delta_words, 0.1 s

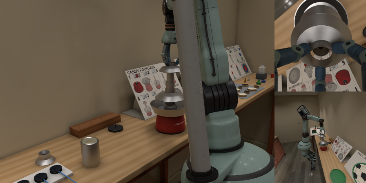R 158 220 1283, 1 100 1, -95 0 30, 38, tips 0 -25 145, 25 14 146, -24 14 146. Base. Camera 1369, -1 27 96, 100 3 0

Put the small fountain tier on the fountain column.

R left 2 down 11 away 11 tipaway 0 close 15t500531483i460478470m539478470 B500500500
